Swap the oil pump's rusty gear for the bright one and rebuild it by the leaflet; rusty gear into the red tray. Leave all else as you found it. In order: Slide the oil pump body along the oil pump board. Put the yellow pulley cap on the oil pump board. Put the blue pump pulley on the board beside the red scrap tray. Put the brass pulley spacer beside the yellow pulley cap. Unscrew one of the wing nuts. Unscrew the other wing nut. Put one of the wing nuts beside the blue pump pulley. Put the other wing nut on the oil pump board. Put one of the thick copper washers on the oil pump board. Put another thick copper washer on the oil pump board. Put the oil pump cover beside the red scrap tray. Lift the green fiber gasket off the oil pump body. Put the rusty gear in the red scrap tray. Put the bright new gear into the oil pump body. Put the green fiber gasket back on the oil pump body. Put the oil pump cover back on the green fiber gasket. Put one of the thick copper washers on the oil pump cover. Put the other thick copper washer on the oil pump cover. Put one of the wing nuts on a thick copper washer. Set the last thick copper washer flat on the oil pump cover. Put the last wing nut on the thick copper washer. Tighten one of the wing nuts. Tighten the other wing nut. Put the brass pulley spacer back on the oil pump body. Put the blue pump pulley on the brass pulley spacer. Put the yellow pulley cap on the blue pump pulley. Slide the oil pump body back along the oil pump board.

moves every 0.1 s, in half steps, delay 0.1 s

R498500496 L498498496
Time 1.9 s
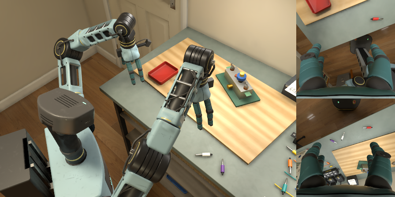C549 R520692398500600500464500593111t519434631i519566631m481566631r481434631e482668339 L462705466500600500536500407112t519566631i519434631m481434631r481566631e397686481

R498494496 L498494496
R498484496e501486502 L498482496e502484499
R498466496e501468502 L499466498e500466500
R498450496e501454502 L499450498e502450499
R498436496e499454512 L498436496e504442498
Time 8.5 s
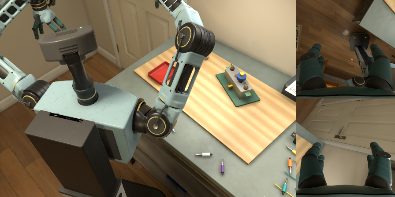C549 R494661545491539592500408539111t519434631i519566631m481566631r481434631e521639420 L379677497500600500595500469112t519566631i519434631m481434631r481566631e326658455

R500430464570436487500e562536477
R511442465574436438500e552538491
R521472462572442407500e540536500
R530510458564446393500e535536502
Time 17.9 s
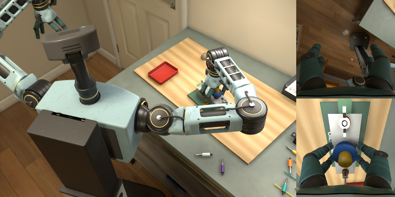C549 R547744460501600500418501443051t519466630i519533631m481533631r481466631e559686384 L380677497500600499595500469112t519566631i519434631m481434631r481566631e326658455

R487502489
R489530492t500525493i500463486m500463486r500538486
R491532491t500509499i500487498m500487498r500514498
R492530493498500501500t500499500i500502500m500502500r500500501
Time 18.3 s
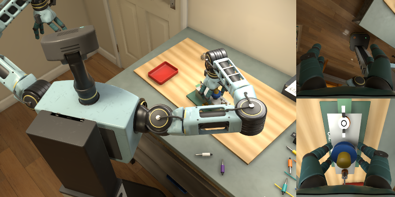C549 R546745460501600502418502442052t519463630i519531630m481531630r481463631e559686384 L379677497500600500595500469112t519566631i519434631m481434631r481566631e326658455

R495528494t500499500i500505500m500505500r500499500
Rt500498500i500508501m500508501r500499500
Rt500492501i500514501m500515501r500492500
Rt500491501m500512501r500491500
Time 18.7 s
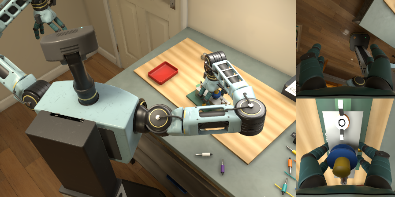C549 R545748460501600501418501442061t519459630i519537631m481536631r481459631e559687384 L379677497500600499595500469112t519566631i519434631m481434631r481566631e326658455

Ri500507500m500508500
Rt500499500m500503499r500499499
Rt500502500
R499498498r500502500
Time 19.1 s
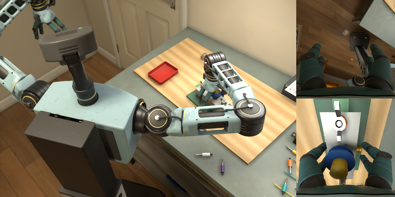C549 R545749459500600500418500442076t519453631i519546631m481546631r481453631e559687384 L379677497500600500595500469112t519566631i519434631m481434631r481566631e326658455

R499486498
R498468496
R499442498
R499420498
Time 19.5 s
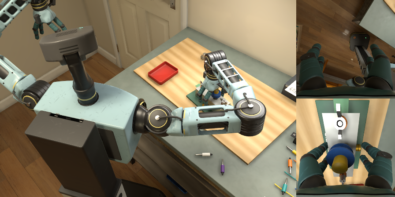C549 R545744459500600500418500442075t519454631i519546631m481546631r481454631e559687383 L379677497500600500595500469112t519566631i519434631m481434631r481566631e326658455

R499406498
R499404498
R499420498
R499440498
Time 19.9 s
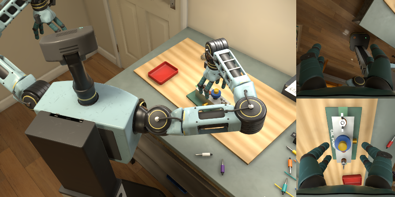C549 R545731459500600501418501442075t519454631i519546631m481546631r481454631e558685384 L379677497500600500595500469112t519566631i519434631m481434631r481566631e326658455

R499466498
hold
R499494498
hold
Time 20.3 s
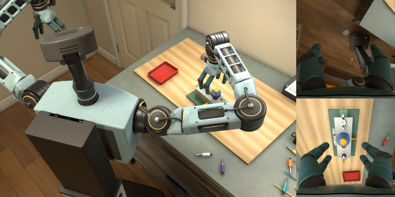C549 R545725459500600500418500442075t519454631i519546631m481546631r481454631e558683385 L379677497500600500595500469112t519566631i519434631m481434631r481566631e326658455

hold
hold
R486500507
R472500519
R444498540e494466550
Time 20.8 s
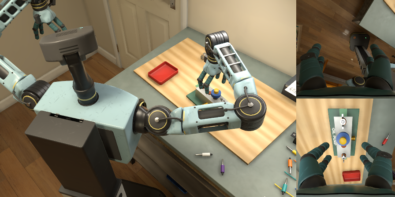C549 R543725460500600500418500442075t519454631i519546631m481546631r481454631e558682386 L379677497500600500595500469112t519566631i519434631m481434631r481566631e326658455

R421498556e489454571
R403498570
R395498576
R392498578
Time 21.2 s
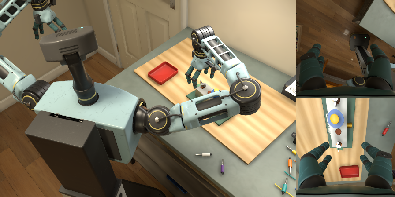C549 R531725470501600500418501442075t519454631i519546631m481546631r481454631e557676396 L379677497500600500595500469112t519566631i519434631m481434631r481566631e326658455

R390498579
R389500577
R390500579e440470603
R390500579
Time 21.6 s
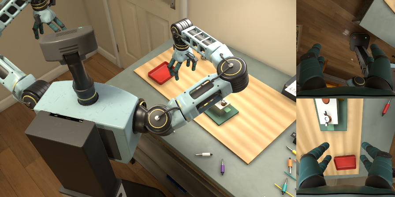C549 R510725485501600499418500442075t519454631i519546631m481546631r481454631e547668418 L379677497500600500595500469112t519566631i519434631m481434631r481566631e326658455

R392498578
R393498577
R400498572
R419500557
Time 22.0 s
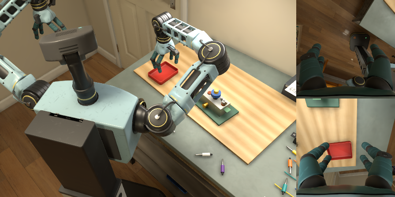C549 R494725497501600499418500442075t519454631i519546631m481546631r481454631e537666431 L379677497500600500595500469112t519566631i519434631m481434631r481566631e326658455

R442500541
R468498521
R487498509
hold
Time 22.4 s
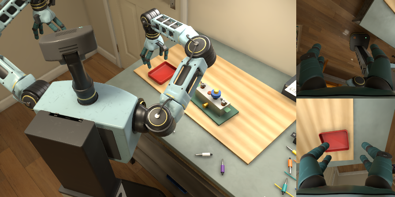C549 R485725504501600499418500442075t519454631i519546631m481546631r481454631e528666440 L379677497500600500595500469112t519566631i519434631m481434631r481566631e326658455

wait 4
R503498496
hold
hold
R503500496
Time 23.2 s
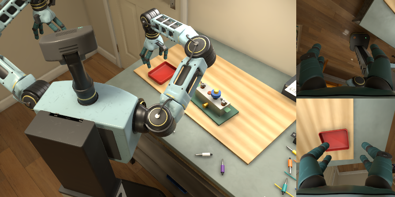C549 R484725504500600500418500442075t519454631i519546631m481546631r481454631e527667440 L379677497500600500595500469112t519566631i519434631m481434631r481566631e326658455

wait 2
B500499497
B500497487
B500493474
B499490460
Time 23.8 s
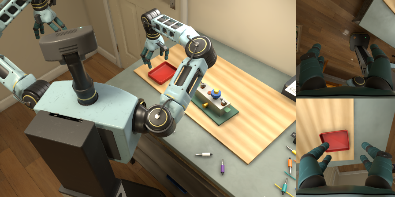C549 R488725502501600500417501444075t519454631i519546631m481546631r481454631e531667436 L382677498500600500594500467112t519566631i519434631m481434631r481566631e330658458

B499487448
B498484437
B498482430
B498482426
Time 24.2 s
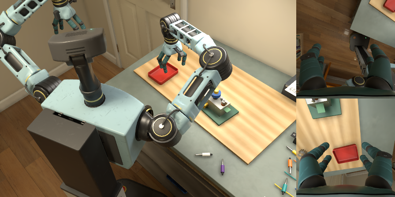C549 R508725491500600500410500456075t519454631i519546631m481546631r481454631e540667421 L402677501500600500589500454112t519566631i519434631m481434631r481566631e344658468

B498482425
R499498498 B498482426
B498482431
B498484438
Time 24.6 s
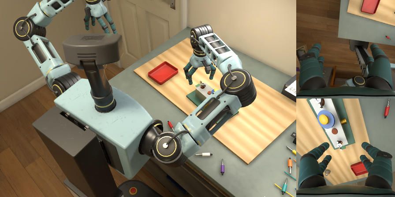C549 R535725467500600500403500477075t519454631i519546631m481546631r481454631e551667392 L435677501500600500577500436112t519566631i519434631m481434631r481566631e370658481

B499487447
B499490458
B499493472
B500496486
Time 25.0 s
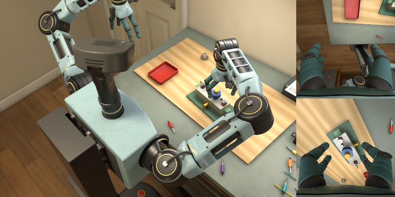C549 R552725446500600500400500493075t519454631i519546631m481546631r481454631e555667370 L458677495500600500565500424112t519566631i519434631m481434631r481566631e391658487

hold
hold
hold
hold
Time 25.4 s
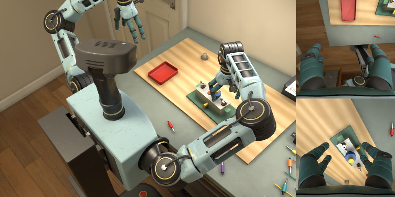C549 R554725443500600500400500496075t519454631i519546631m481546631r481454631e556667367 L462677495500600500564500423112t519566631i519434631m481434631r481566631e394658488

hold
R495498507500490500500t500502500i500498500m500497500r500502500 L513508495500490500500t500498500i500502500m500502500r500497500
R490496521500478500500t500512500i500488500m500487500r500512500 L529522494500480500500t500488500i500512500m500512500r500488500e522502511
R483494533500466500500t500512500 L549538495500468500500t500488500i500512500m500512500r500488500e534506518
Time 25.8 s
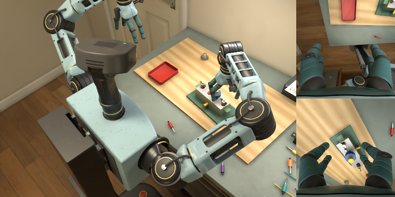C549 R554725444500600500400500494075t519454631i519545631m481546631r481454631e556667367 L462677495500600500565500424112t519566631i519434631m481434631r481565631e395658488

R481494541500460500500t500512500i500488500m500488500r500511500 L562548493500460500500t500489500i500511500m500511500r500489500e541504519
R478494545502456499500t500512500i500488500m500488500r500512500 L568554492500454500500t500489500i500511500m500511500r500489500e542494512
R478492545503454501500t500511500i500488500m500489500r500512500 L571554490502452499500t500489500i500511500m500511500r500489500
R477492543503454501500t500504499i500493499m500493499r500507499 L571554490501450497500t500489500i500511500m500511500r500489500
